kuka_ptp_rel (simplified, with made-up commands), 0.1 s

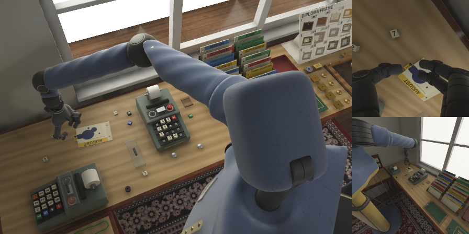R joints 72 27 -96 61 -70 -7 -147, 896 -257 57, -2 -1 -100, 0 -100 1, 35, tips 0 -30 158, 15 28 160, -15 28 160. Torso joints 906. Base. Camera 140 209 1357, 21 -50 -84, -90 -44 3

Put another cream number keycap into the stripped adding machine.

PTP_REL {A1 0.13, A2 -2.91, A3 -0.82, A4 -5.30, A5 0.38, A6 2.04, A7 -3.79}
GRIP(34.8)
